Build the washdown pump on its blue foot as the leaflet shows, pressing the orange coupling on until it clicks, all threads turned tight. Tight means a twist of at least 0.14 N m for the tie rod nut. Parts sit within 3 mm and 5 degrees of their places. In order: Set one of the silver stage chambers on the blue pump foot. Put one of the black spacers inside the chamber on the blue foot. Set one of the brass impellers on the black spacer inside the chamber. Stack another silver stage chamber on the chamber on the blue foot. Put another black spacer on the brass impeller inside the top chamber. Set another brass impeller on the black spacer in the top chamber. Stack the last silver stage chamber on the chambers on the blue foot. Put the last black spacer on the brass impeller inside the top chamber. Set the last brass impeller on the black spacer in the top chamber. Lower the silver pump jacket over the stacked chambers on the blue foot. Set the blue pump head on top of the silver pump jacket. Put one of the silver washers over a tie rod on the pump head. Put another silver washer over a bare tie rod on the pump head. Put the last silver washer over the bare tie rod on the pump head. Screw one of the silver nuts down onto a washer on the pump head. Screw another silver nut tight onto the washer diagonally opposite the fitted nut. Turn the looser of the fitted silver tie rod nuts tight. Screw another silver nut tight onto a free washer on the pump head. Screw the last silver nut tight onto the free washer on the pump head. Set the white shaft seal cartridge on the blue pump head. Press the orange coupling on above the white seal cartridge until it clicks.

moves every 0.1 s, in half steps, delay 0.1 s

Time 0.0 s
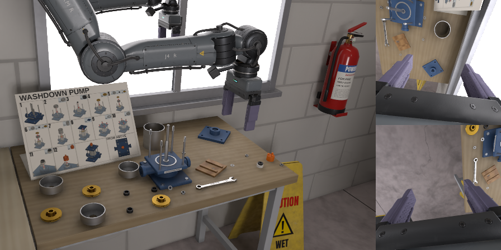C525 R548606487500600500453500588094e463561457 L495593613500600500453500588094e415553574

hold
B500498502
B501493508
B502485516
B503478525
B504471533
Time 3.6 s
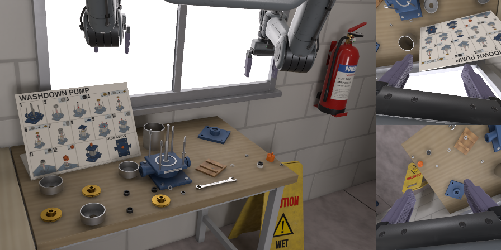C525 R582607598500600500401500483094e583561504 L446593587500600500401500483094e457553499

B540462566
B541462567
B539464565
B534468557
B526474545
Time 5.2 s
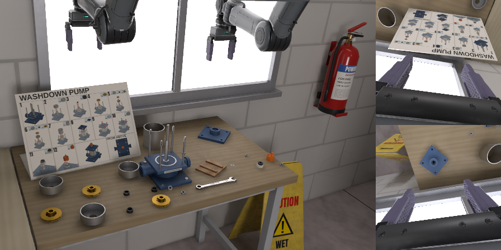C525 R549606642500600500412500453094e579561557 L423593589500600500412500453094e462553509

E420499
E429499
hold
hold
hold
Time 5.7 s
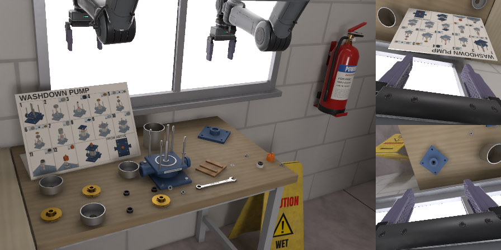C525 R549606642500600500412500453094e579561557 L423593589500600500412500453094e462553509

hold
hold
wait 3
R504496505504498497500
R514488516508494493500
R525476529516490488500
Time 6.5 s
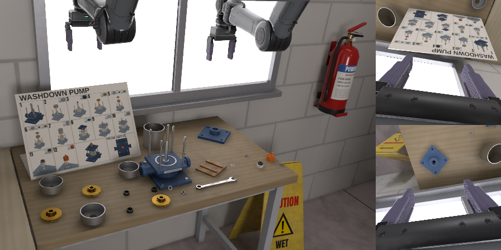C525 R550606643501600502412502452094e580561557 L423593589500600500412500453094e462553509

R533464540523484483500
R537456545529476479500
R537450545532470474500
R533446540534466470500
R529448531532460470500e577482521
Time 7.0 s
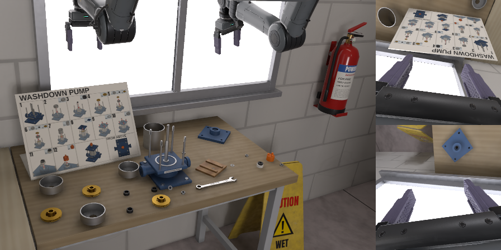C525 R559594654518594529428532439094e598559562 L423593589500600500412500453094e462553509

R523456517529454468500e580476520
R514470503524448463500e585468523
R506498489515444460500e580460525
R502524479503444461500e566458524
R511540472496448461500e557458521
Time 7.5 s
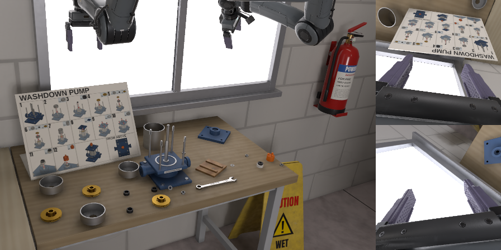C525 R563588655525577559478564426094e619549569 L423593589500600500412500453094e462553509

R524550468491452461500
R536552467489460465500
R540548467489468469500
R539540469488474476500
R534530475490482481500e522480505
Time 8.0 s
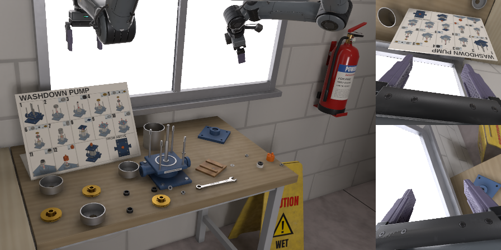C525 R571601647527573563529556422094e632539572 L423593589500600500412500453094e462553509

R524520485493490487500e511484508
R512508495e505494503
hold
R498500499
hold
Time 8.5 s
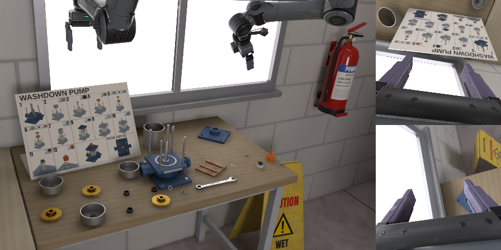C525 R576604644528574562539550423094e633537573 L423593589500600500412500453094e462552509

hold
R499500502500498500500
R494496503499496502500
R488488505501492503500
R480482508500486504500e508474520
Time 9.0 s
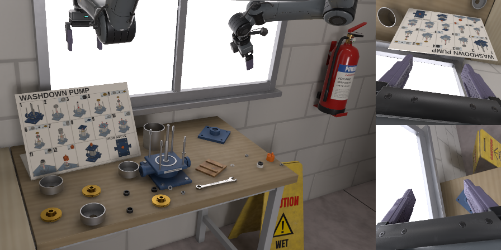C525 R575603644526574562540550423094e634536573 L423593589500600500412500453094e462552509

R477478508499482506500e508462527
R477474506498480508500e513454527
R480474499494478508500e518448526
R489474492490478506500e521440525
R502478483486478504500e524432522
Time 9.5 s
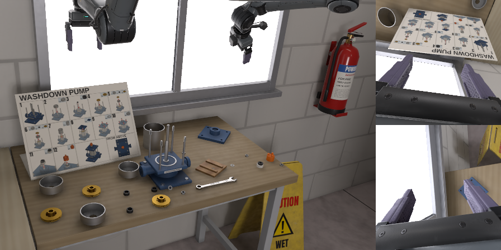C525 R569598645512576564549551430094e636526579 L423593589500600500412500453094e462553509

R518482471482480504500e531428514
R534486462477484501500e535430507
R549490451472490501500e534428500
R559492441470496500500e536432492
R567494429466500500500e541438483
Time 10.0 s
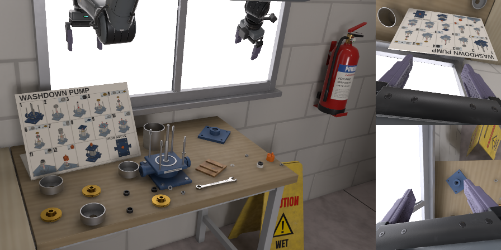C525 R575593636500587550559540430094e645507583 L423593589500600500412500453094e462553509

R569496421466504500500e538450475
R568494419466508500500e538456471
R560494417466510500500e533462472
R551496421470512502500e528470472
R541496427471512503500e526478473
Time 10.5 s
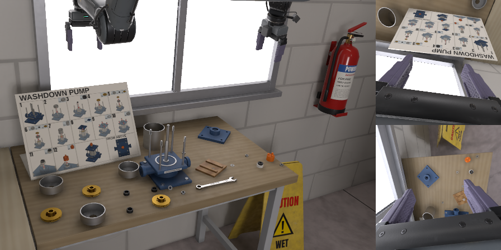C525 R595591613501598518554514417094e657492574 L423593589500600500412500453094e462553509

R531496437476510503500
R521496452481508501500
R513498466488506501500
R506498485
R501498494497500501500
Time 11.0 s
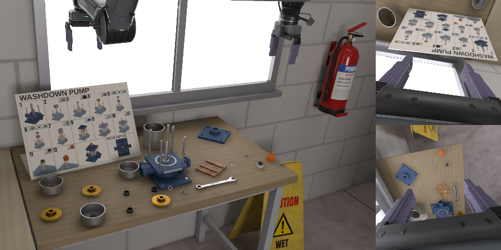C525 R602590599500600501547501412094e661490569 L423593589500600500412500453094e462553509

R500500500
hold
hold
hold
L491496500502504505500
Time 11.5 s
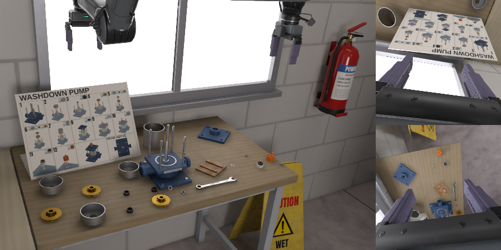C525 R602590599500600500547500412094e661490569 L423593589500600500412500453094e462553509

L475488500503510515500
L460478503506518528500
L452468504507528538500
L455464503508538545500
L465466502506548548500
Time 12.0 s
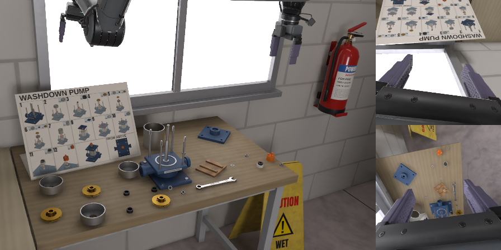C525 R602590599500600500547500412094e661490569 L414587590477597507407480468094e456554504

L485474499500556550500e439498445
L509488491495564547500e436494441
L530508478490568540500e438492433
L549532460482568534500e440488429
L557548444477566526500e445484434
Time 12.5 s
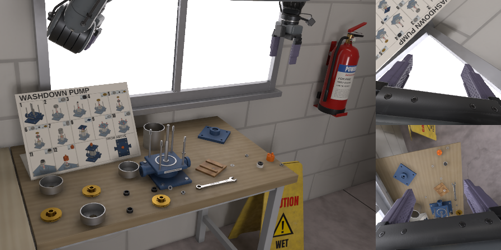C525 R602590599500600500547500412094e661489569 L417585585447579529426439528094e436552484

L560560430474562518500e453482436
L553560422474554511500e460482443
L545554424476542507500e472484455
L532542440482530504500e482486466
L519526460487518502500e490494481
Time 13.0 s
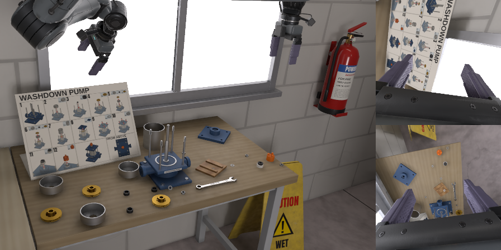C525 R602590599500600500547500412094e661490569 L431600566452581535456443570094e425547470

L507510483e500500496
L501502498e504502500
Le504502500
hold
hold
L501498503
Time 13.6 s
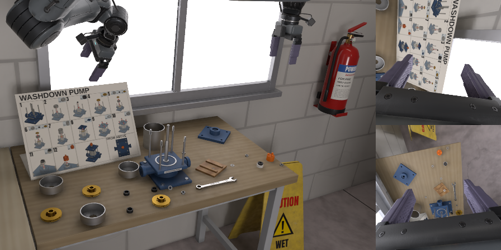C525 R602590599500600500547500412094e661490569 L432601564453581535458445572094e425547469

L505494507501504498500
L514490512505508496500e486482509
L522484518506512494500e475472516
L528480520506514492500e474468520
L534478516506516489500e469462520
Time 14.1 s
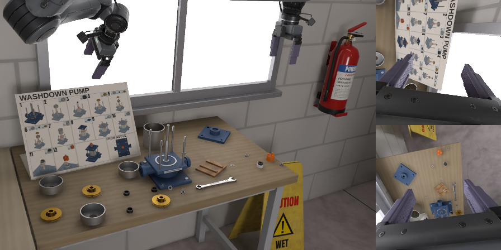C525 R602590599500600500547500412094e661490569 L435599567458582540461444573094e421542472

L537480506502520488500e465452520
L536482497499520486500e461444518
L533486481495518484500e461438513
L528490465489516483500e460432511
L520494450483514484500e462430507
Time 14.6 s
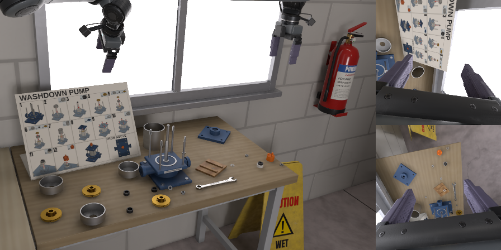C525 R602590599500600500547500412094e661490569 L444594567475585546467448579094e412530476

L513498434479508484500e465430502
L504500420474504484500e468428496
L496498414472500485500e471428491
L492496409471494487500e475434487
L490496408473490488500e483442484
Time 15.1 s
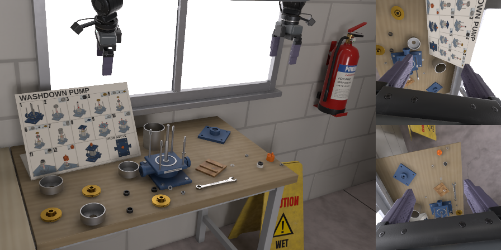C525 R602590599500600500547500412094e661490569 L447593548491595529466469589094e403511475

L490494413474490489500e486450479
L491492420475490491500e488458480
L493492433479490493500e493464487
L496492448483490493500e496476486
L497494464488494496500e499486493
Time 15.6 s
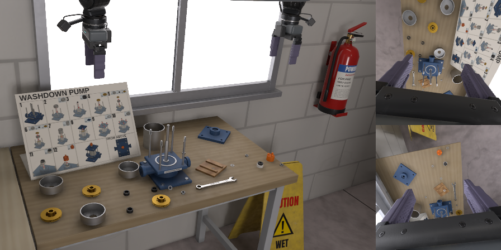C525 R602590599500600500547500412094e661489569 L444591524499600505455495589094e399496469

L499498481492498498500e498492499
L501500494
hold
L500500500
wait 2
R500508500e499508502 L500508500e500508500
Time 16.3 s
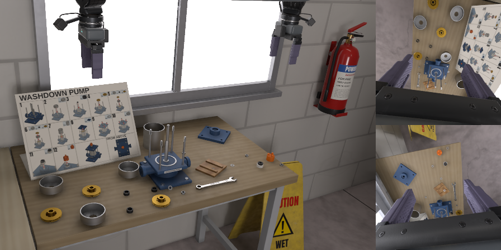C525 R602590599500600500547500412094e661489569 L444590520500600500453500588094e399495469

R500520500e499520502 L500520500e500520500
R500534500e499534502 L500534500e500534500
R500544500e499540502 L500544500e500542500
R500550500e498544504 L500550500e502546501
R500548500e498542504 L500548500e502544501
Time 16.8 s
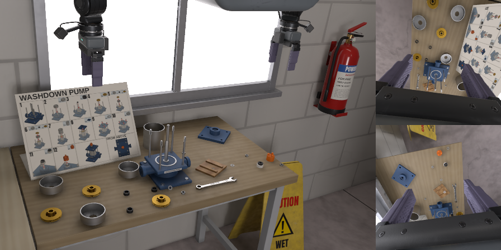C525 R602599599500600500547500412094e661498570 L444599520500600500453500588094e399505469

R501540498e500538500 L500540500e500538500
R500536500e500538500 L500536500e500536500
R500538500e500540500 L500538500e500538500
R500540500e500540500 L500538500e500540500
R500538500e500538500 L500538500e500538500
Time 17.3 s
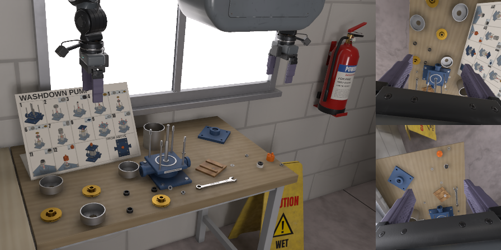C525 R602610599500600500547500412094e660509570 L444611520500600500453500588094e399516469

R500536500e500538500 L500538500e500538500
R500536500e500538500 L499538502e500538500
R500536500e500538500 L500536500e500538500
R500538500e500540500 L500538500e500538500
R500536500e501540498 L500534500e499538497
